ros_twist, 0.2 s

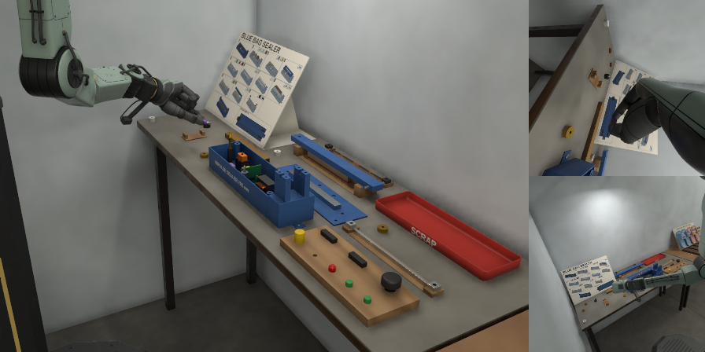R 500 224 105, 70 -38 -60, 50 86 4, 1, tips 19 43 148, 21 70 149, 8 54 76, -13 52 68. Base. Camera -225 -1154 671, 51 74 -43, 83 -56 2

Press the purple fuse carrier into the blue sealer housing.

twist: {linear: {x: 0.003, y: -0.062, z: 0.030}, angular: {x: 0.24, y: 0.36, z: -0.06}}
gripper: {position: 0.000}
thumb: {thumb_x: 0.000, thumb_y: 0.000, thumb_z: 0.000}
index: {index_x: 0.000, index_y: 0.000, index_z: 0.000}
middle: {middle_x: 0.000, middle_y: 0.000, middle_z: 0.000}
ring: {ring_x: 0.000, ring_y: 0.000, ring_z: 0.000}
cmd_vel: {linear: {x: 0.000, y: 0.000}, angular: {z: 0.00}}
